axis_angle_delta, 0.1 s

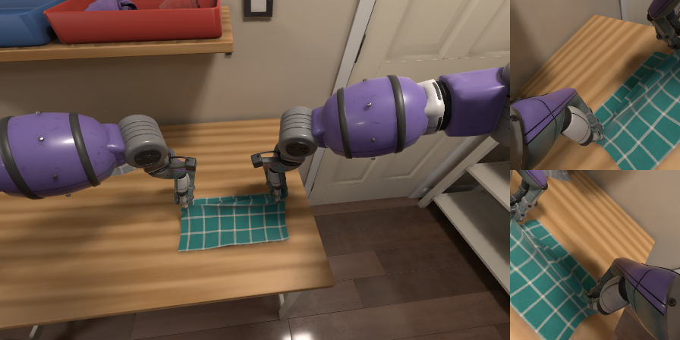R 465 -94 863, -38 -7 -92, 90 19 -39, 0, tips 15 39 125, 22 48 125, 8 49 126, -12 44 120. L 470 136 863, -37 8 -93, -91 19 38, 0, tips 15 -38 125, 20 -52 126, 5 -46 123, -12 -47 122. Base. Head -6 49. Camera 161 -8 1320, 66 -7 -75, -10 -99 0

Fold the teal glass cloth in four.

right position: 1.1 -0.2 -1.6; rotation: -0.15 -0.99 0.02 0.5; thumb: 0.3 3.1 -1.4; index: -0.4 -1.8 -0.8; middle: -0.3 -1.1 -0.5; ring: 0.1 0.0 0.0
left position: 1.0 0.2 -1.6; rotation: 0.68 -0.71 0.16 0.3; thumb: 0.3 -3.2 -1.5; index: -0.1 2.1 -0.9; middle: 0.0 0.4 -0.2
base: 0.0 0.0 0.0
head: 0.0 -0.1
